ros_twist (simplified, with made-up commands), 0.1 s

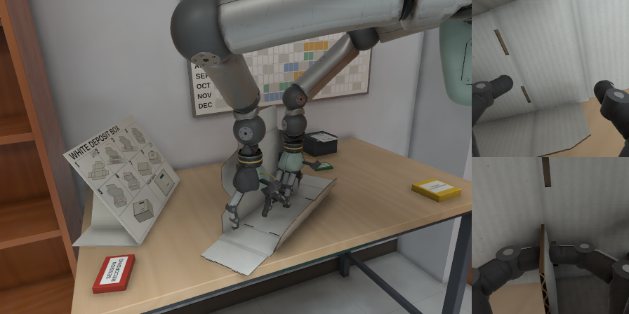R 533 -139 11, 2 4 -100, -3 100 4, 0, tips 0 -11 126, 23 82 143, 0 5 128, -23 81 144. L 492 140 70, 1 2 -100, 30 95 2, 75, tips 0 51 145, 23 -102 129, 0 -42 145, -23 -102 129. Base. Camera 46 733 511, 59 -72 -35, -78 -62 -6

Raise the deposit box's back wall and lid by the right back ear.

right_twist: {linear: {x: 0.016, y: 0.029, z: 0.061}, angular: {x: 0.18, y: -0.02, z: 0.02}}
right_gripper: {position: 0.000}
right_thumb: {thumb_x: 0.000, thumb_y: 0.000, thumb_z: 0.000}
right_index: {index_x: 0.000, index_y: 0.000, index_z: 0.000}
right_middle: {middle_x: 0.000, middle_y: 0.000, middle_z: 0.000}
right_ring: {ring_x: 0.000, ring_y: 0.000, ring_z: 0.000}
left_twist: {linear: {x: 0.006, y: -0.001, z: -0.004}, angular: {x: 0.00, y: 0.00, z: 0.00}}
left_gripper: {position: 0.060}
left_thumb: {thumb_x: 0.000, thumb_y: -0.061, thumb_z: 0.000}
left_index: {index_x: 0.000, index_y: 0.024, index_z: 0.014}
left_middle: {middle_x: 0.000, middle_y: 0.109, middle_z: -0.015}
left_ring: {ring_x: 0.000, ring_y: 0.021, ring_z: 0.012}
cmd_vel: {linear: {x: 0.000, y: 0.000}, angular: {z: 0.00}}
